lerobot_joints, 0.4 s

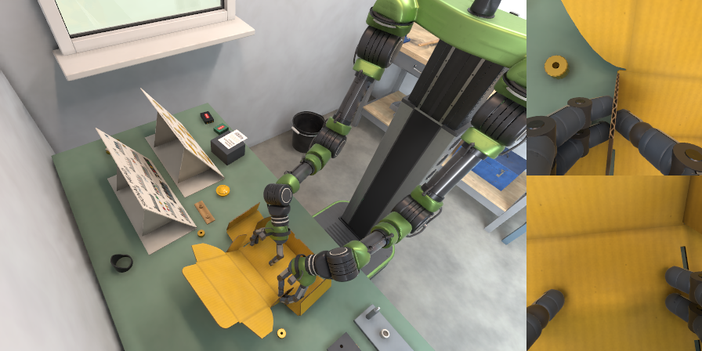R joints -16 22 74 35 -69 87, 669 -12 822, 42 -1 -91, 8 -100 5, 80, tips 0 -49 146, 12 48 147, -12 48 146. L joints 0 21 81 40 -71 80, 718 160 873, 54 5 -84, 9 -100 0, 0, tips 0 7 146, 12 -8 146, -12 -8 147. Torso joints 620. Base. Camera 1017 339 1829, -42 -49 -76, -81 58 8
{"right_j1.pos": -15.7, "right_j2.pos": 22.0, "right_j3.pos": 74.1, "right_j4.pos": 34.8, "right_j5.pos": -69.2, "right_j6.pos": 87.0, "right_grip.pos": 63, "right_thumb_x.pos": 0.0, "right_thumb_y.pos": -49.0, "right_thumb_z.pos": 145.6, "right_index_x.pos": 11.5, "right_index_y.pos": 48.0, "right_index_z.pos": 146.6, "right_middle_x.pos": -11.5, "right_middle_y.pos": 48.3, "right_middle_z.pos": 146.4, "left_j1.pos": -0.1, "left_j2.pos": 20.7, "left_j3.pos": 81.3, "left_j4.pos": 39.8, "left_j5.pos": -70.7, "left_j6.pos": 80.1, "left_grip.pos": 0, "left_thumb_x.pos": 0.0, "left_thumb_y.pos": 7.1, "left_thumb_z.pos": 145.9, "left_index_x.pos": 11.5, "left_index_y.pos": -7.6, "left_index_z.pos": 146.5, "left_middle_x.pos": -11.5, "left_middle_y.pos": -8.2, "left_middle_z.pos": 146.5, "t1.pos": 620.1, "forward.pos": 0.0, "left.pos": 0.0, "turn_left.pos": 0.0}

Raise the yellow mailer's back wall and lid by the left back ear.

{"right_j1.pos": -15.7, "right_j2.pos": 22.1, "right_j3.pos": 71.2, "right_j4.pos": 35.2, "right_j5.pos": -67.5, "right_j6.pos": 86.0, "right_grip.pos": 64, "right_thumb_x.pos": 0.0, "right_thumb_y.pos": -51.5, "right_thumb_z.pos": 146.3, "right_index_x.pos": 11.5, "right_index_y.pos": 47.5, "right_index_z.pos": 146.5, "right_middle_x.pos": -11.5, "right_middle_y.pos": 44.2, "right_middle_z.pos": 147.8, "left_j1.pos": -1.0, "left_j2.pos": 10.2, "left_j3.pos": 91.1, "left_j4.pos": 40.4, "left_j5.pos": -65.0, "left_j6.pos": 76.1, "left_grip.pos": 0, "left_thumb_x.pos": 0.0, "left_thumb_y.pos": -7.2, "left_thumb_z.pos": 139.2, "left_index_x.pos": 11.5, "left_index_y.pos": 4.3, "left_index_z.pos": 141.6, "left_middle_x.pos": -11.5, "left_middle_y.pos": 1.4, "left_middle_z.pos": 142.3, "t1.pos": 618.8, "forward.pos": -0.1, "left.pos": 0.0, "turn_left.pos": 0.0}
